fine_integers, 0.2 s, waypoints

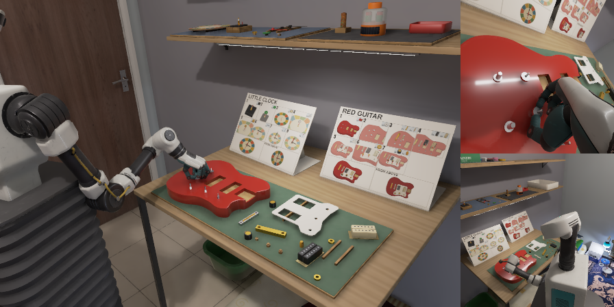R 495 -313 832, 0 1 -100, 43 -90 -1, 6, tips 18 32 106, 19 61 108, 7 45 63, -10 42 56, -22 42 51. Base. Camera -558 -1007 1504, 81 42 -41, 42 -90 -8
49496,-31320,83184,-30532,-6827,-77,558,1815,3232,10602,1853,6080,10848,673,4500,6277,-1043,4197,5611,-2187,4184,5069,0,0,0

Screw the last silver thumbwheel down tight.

49438,-31242,83311,-31350,1018,6,0,1815,3832,10402,1953,5380,10448,675,4480,6337,-1043,4297,5611,-2113,4107,5106,-12,-4,0
